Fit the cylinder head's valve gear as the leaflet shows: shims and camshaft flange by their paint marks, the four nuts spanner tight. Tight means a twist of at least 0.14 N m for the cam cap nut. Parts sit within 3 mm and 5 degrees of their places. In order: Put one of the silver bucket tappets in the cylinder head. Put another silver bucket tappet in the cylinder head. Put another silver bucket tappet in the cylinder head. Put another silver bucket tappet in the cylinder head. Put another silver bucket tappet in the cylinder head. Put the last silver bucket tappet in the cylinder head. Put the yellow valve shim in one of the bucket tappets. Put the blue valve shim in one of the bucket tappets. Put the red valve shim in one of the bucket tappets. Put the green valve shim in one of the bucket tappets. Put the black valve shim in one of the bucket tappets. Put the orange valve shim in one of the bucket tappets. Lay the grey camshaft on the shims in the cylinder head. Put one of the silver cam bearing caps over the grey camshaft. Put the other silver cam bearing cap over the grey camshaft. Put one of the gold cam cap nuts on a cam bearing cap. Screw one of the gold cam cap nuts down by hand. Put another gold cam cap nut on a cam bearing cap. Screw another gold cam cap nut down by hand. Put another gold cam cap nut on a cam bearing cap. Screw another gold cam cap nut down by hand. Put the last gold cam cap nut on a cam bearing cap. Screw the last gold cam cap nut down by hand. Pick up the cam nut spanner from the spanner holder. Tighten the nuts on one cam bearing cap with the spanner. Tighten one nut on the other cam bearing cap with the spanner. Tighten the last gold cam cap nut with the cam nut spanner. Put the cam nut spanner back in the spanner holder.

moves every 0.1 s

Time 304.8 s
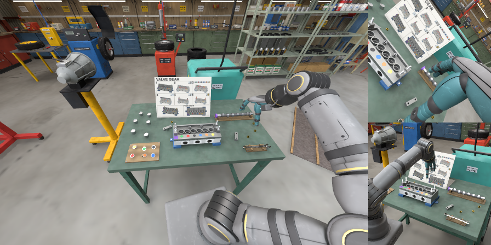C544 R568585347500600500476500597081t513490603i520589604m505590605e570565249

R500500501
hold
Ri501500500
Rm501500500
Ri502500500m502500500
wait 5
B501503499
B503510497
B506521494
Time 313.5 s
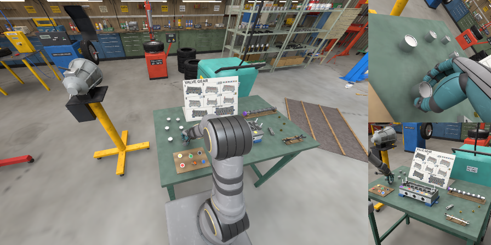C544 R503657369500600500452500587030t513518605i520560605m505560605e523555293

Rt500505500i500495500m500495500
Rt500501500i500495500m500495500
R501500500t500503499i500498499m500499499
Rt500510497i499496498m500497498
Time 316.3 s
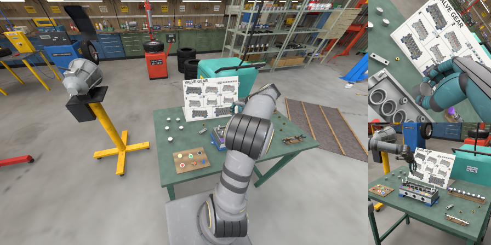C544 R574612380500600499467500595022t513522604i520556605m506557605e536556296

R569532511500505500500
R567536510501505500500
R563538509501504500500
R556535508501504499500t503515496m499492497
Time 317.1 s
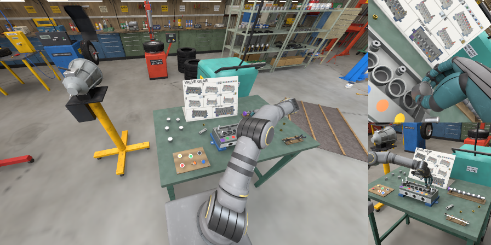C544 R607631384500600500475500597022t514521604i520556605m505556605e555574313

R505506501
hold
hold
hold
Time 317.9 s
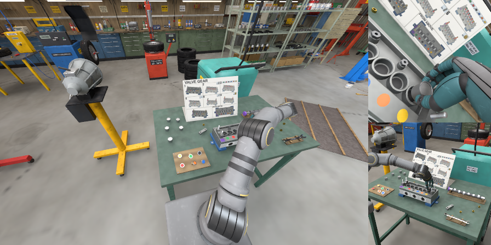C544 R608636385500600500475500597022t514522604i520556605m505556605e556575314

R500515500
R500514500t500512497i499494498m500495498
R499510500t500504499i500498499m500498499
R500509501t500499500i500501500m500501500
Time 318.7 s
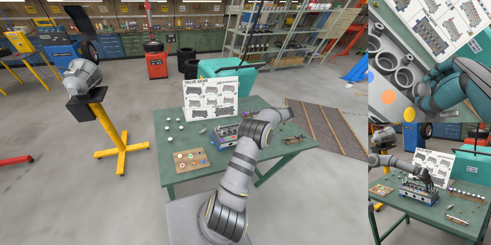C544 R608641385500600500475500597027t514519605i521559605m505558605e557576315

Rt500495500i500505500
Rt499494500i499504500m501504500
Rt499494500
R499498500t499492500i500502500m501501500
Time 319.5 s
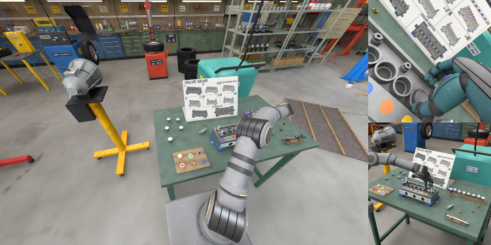C544 R604637386500600500475500597043t512510604i520565605m505565605e554574314

R438490518t500503500e462479496
R430494520e460479494
R427497521
R426498521
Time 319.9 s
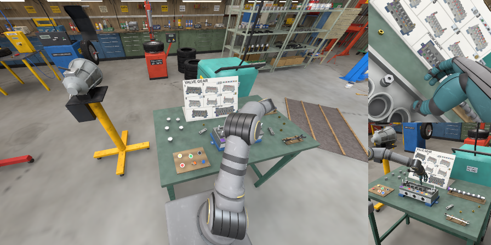C544 R586635391500600500475500597041t512512604i520565605m505565605e543568312

R425499521
R425499521
R425499521
R425500521
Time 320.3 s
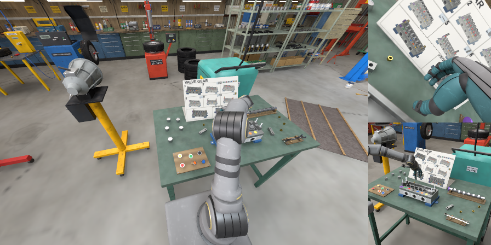C544 R561634399500600500476500597040t512512604i520565605m505565605e533564310

R425499521
R426500521
R426500521
R426500521e468509504
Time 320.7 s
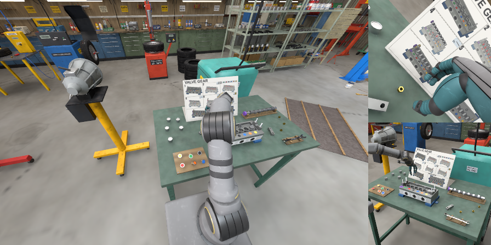C544 R541634404500600500475500597040t512512604i520565605m505565605e524564310

R426501521e467512506
R426502521
R426505521
R426508521
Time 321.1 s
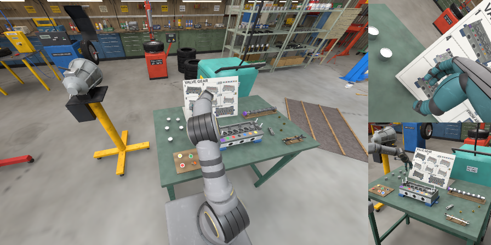C544 R516635411500600500475500597040t512512604i520565605m505565605e515568312

R429512520
R433516519
R442518516
R453518513
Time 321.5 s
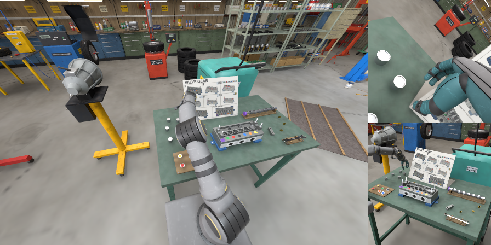C544 R496640417500600500475500597040t512512604i520565605m505565605e506577315

R466515510
R478511507
R488507504
hold
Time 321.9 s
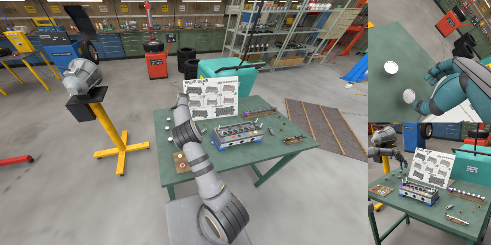C544 R489644419500600500475500597040t512512604i520565605m505565605e503582318

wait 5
R501499500
hold
hold
R502508501
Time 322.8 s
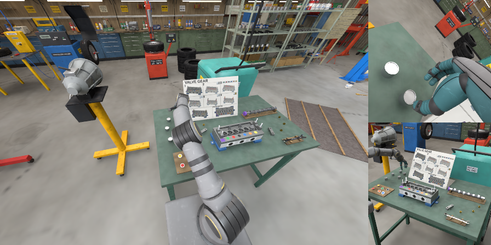C544 R488644419500600500475500597040t512512604i520565605m505565605e503583318

R503518501
R503529501
R503533501
R502531500
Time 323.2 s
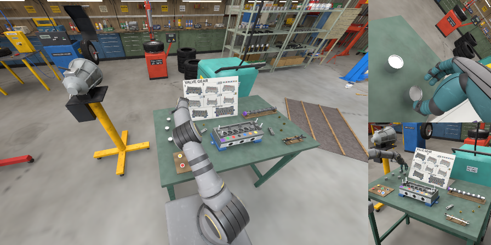C544 R489652420500600500475500597040t512512604i520565605m505565605e503585319

R501525500t500503500i500498500m500498500
R501516500t500505500i500495500m500496500
Rm500496500
R501504500t500504500i500496500m500496500
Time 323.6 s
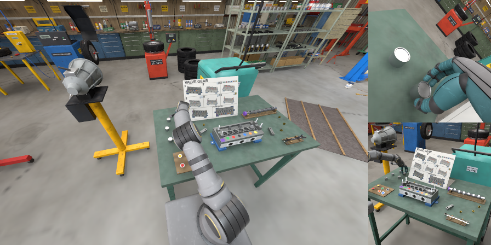C544 R489657420500600500475500597032t513517604i520561605m505561605e503587320

Rt500504500i500496500m500496500
Ri500496500m500496500
Rt500504500i500496500m500496500
Ri500501500m500496500
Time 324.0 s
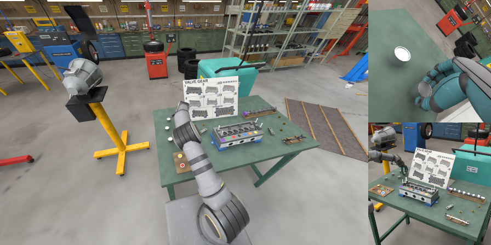C544 R489657420500600500475500597025t513520604i520558605m505556605e503587320

Rt500499500m500496500
Rt500503500i500498500m500499500
Rt501509498i499494499m500497499
Rt501510498
Rt501508498i500496499m500498499
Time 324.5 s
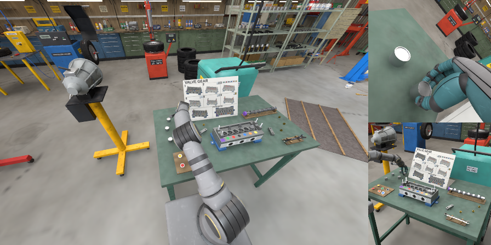C544 R489657420500600500475500597023t513521604i520557605m505556605e503587320

R501498500t501510498i500495499m500496498
R504490499499499500500t501511498e499497498
R509481497i499493498m500495498
R523471491500497500500
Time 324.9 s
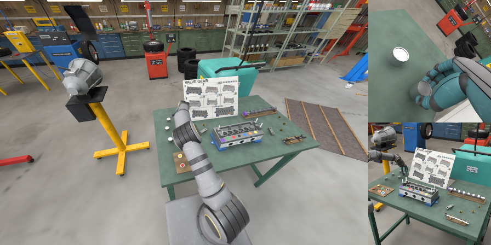C544 R490656419500600500475500597023t513521604i521557605m505555605e503586320

R538465485500496500500
R551461481500494500500
R558461478500494500500t501513497
R560463476500493500500t501515496i499492499m500494499
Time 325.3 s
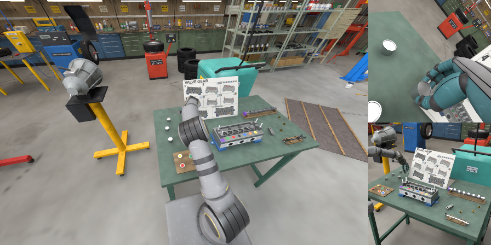C544 R500646415500600500471500596022t513521605i520557605m505555604e509575316

R563465475500493500500t501517495i498492498m500494498
R565470474499492500500i498491498
R567475474499493500500
R569481474499493500500e529484488
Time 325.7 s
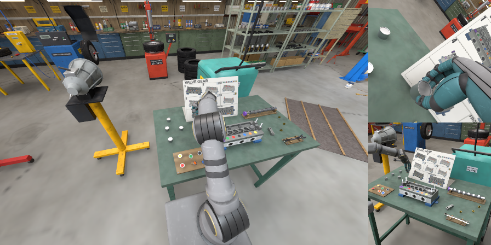C544 R522635407500600500463500593022t512522604i520557606m506555605e520566310

R570485473500493500500e527488490
R571489473500493500500
R571493473500494500500t502513497i499492498
R571496473499494500500t502511497i499493498m500495498
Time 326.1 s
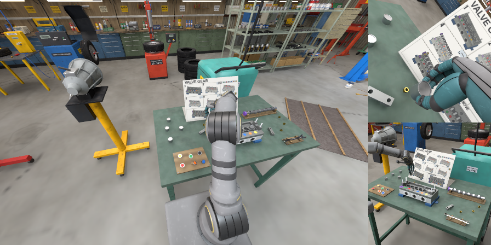C544 R543631399500600500456500590022t512522604i520557606m506555605e528562307

R571498473499494500500
R571499472500493500500t501511497
R571500472500493500500
R570500473500493500500
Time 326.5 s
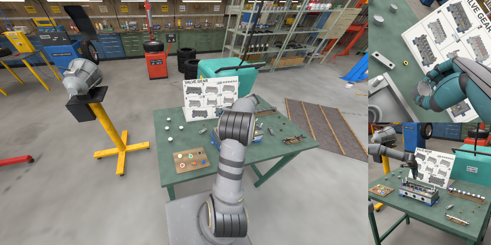C544 R565631390500600500450500587022t513521604i520557605m506555605e537563308

R568500474500494500500
R561500476500495500500
R552500479500496500500
R538503485500497500500t502512497
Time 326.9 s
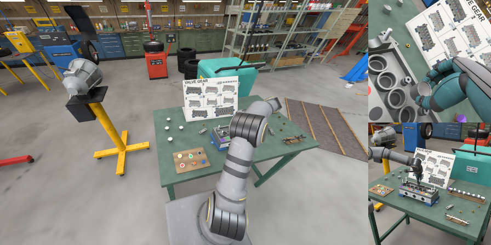C544 R584631383500600500445500584022t513521604i520557605m506555605e546566309

R525505491m499496499
R513505495499499500500
R506503498
hold
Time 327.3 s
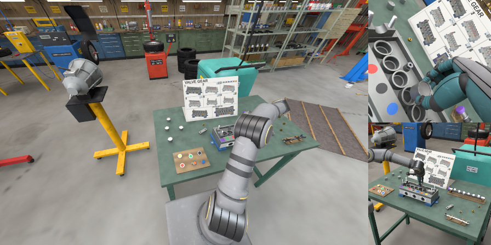C544 R590632380500600500444500583022t513521604i520557605m505555605e550569310

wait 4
R499500501
R498500501
hold
Rt500511497
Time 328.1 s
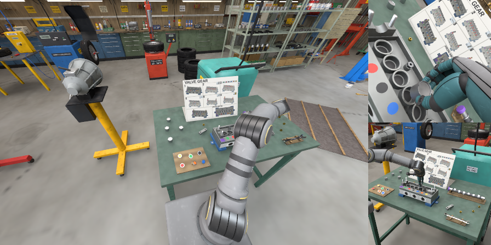C544 R590633380500600499444500583022t513521604i520557605m505555605e550569311

hold
hold
R500506500500500501500
R500512500
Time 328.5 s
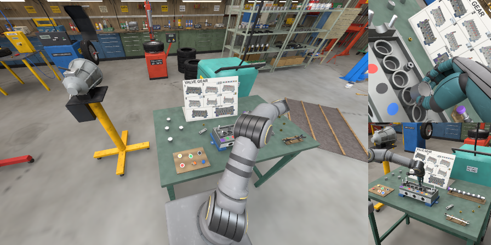C544 R590633380500600500444500583022t512521604i520557605m505555605e550569311

R500517500
R500518500500500501500
R500516499
R500514499t501508498i499495499m500497499
